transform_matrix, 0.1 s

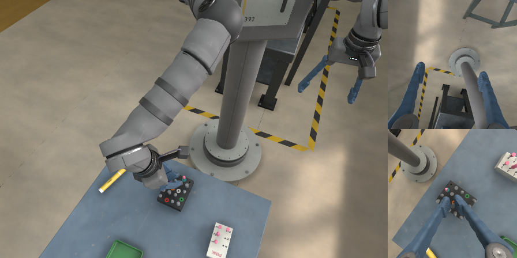R 598 -335 86, -11 33 -94, 95 30 -1, 9. L 416 120 230, 0 0 -100, -37 -93 0, 124. Camera 860 -294 734, -56 4 -83, 7 100 0
right matrix: -0.277 0.955 -0.107 0.598 0.898 0.297 0.326 -0.335 0.343 -0.006 -0.939 0.086; gripper: 0.009
left matrix: 0.929 -0.371 -0.001 0.416 -0.371 -0.929 -0.001 0.120 0.000 0.001 -1.000 0.230; gripper: 0.124

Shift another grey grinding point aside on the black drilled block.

right matrix: -0.277 0.955 -0.104 0.598 0.898 0.296 0.324 -0.335 0.341 -0.004 -0.940 0.080
